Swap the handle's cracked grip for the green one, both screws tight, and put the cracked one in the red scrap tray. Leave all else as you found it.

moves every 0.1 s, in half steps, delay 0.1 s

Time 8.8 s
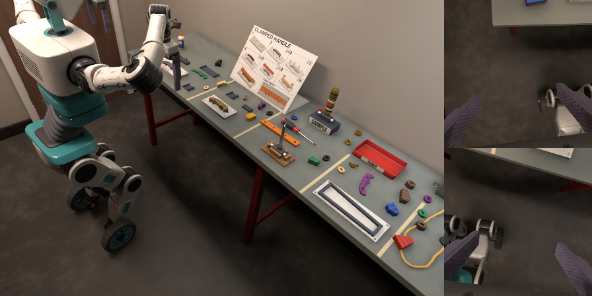C543 R453660514500600500573500432128e451609441 L346667653500600500573500432128e276601625

hold
R500494500 L500494500
R500480500e500482500 L500480500e500482500
R500466500e500466500 L500466500e500464500
R500464500e502460499 L500464500e500460500
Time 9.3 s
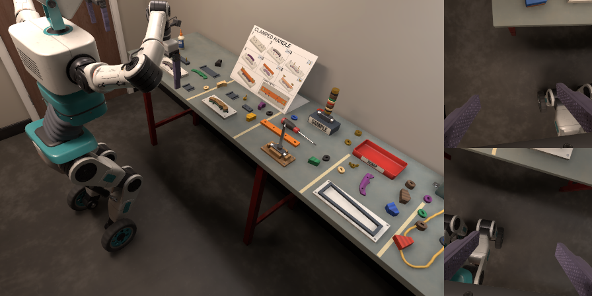C543 R453655514500600500573500432128e451604441 L346663653500600500573500432128e276597625

R500472500e502468499 L500472500e498468501
R500486500 L500486500
L500496500
hold
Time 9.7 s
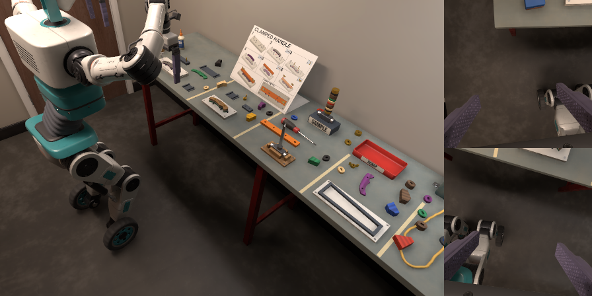C543 R453652514500600500573500432128e452600441 L346659653500600500573500432128e276593626

hold
R500498500
hold
B501500498
B502500493
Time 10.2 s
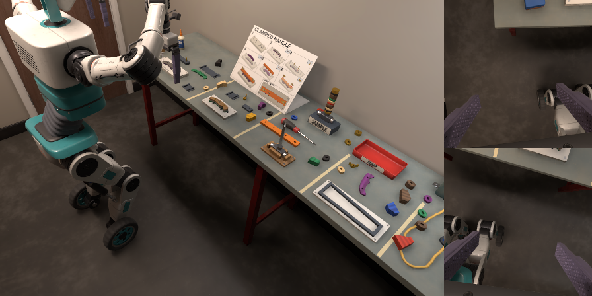C543 R453651514500600500573500432128e451600440 L347659653500600500573500432128e277593626

B504500486
B506500479
B508500473
L503500500 B509500468
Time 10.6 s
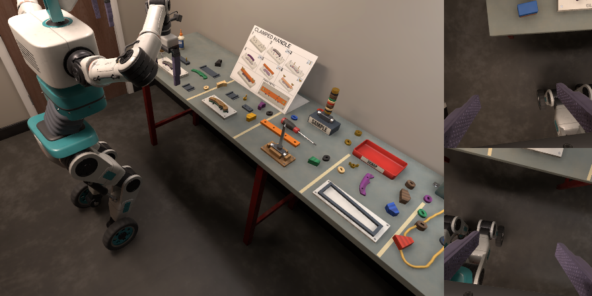C543 R454651510500600500570500428128e450600437 L355659654500600500570500428128e282593629

R500500497 B510499462
B512499457
B514499452
B516500446
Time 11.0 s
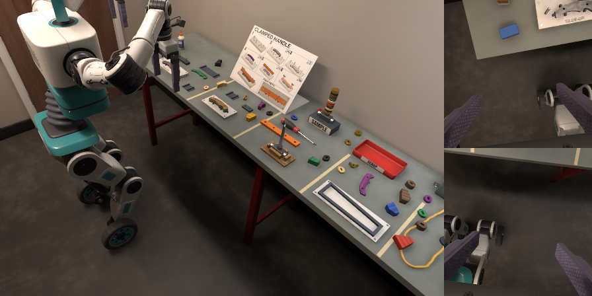C543 R456651499500600500560500420128e443601429 L375659655500600500560500420128e299592639

B517500441
L502500499 B518499437
B518498434
B520498430
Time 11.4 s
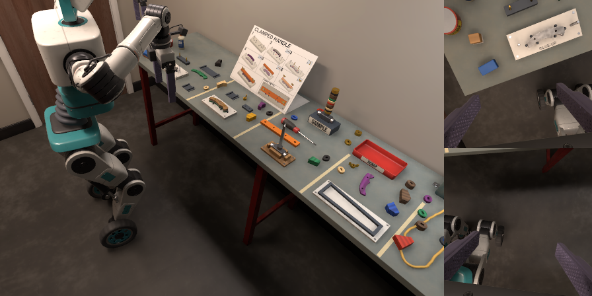C543 R457651482500600500542500409128e428601414 L411659650500600500542500409128e336592651

B521499426
R500500500 B522499424
B522498422
B523498419
